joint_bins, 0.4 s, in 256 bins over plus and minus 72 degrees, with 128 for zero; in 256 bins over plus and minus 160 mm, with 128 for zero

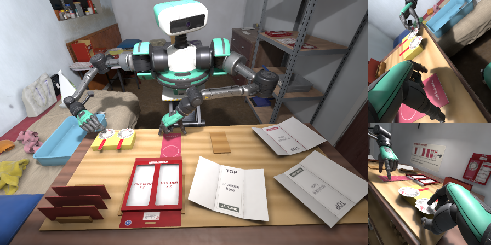R joints 110 115 -116 106 161 -55 -73, 387 -387 46, 17 62 -76, 76 41 50, 19, tips 15 23 124, 15 71 126, 6 43 74, -10 41 66, -21 39 60. L joints 92 34 -84 111 92 -56 -17, 415 -59 35, 0 -1 -100, 1 100 -1, 73, tips 15 13 123, 15 -106 124, 6 -44 75, -10 -40 66, -21 -39 60. Torso joints 173. Base. Camera 1009 19 542, -80 -2 -60, 1 100 -5

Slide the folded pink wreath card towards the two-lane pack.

128 128 128 128 128 128 128 51 128 128 128 128 128 128 128 128 128 128 128 128 128 128 128 127 121 131 109 134 125 114 190 128 128 128 128 128 128 128 128 128 128 128 128 128 128 128 128 128 128 128
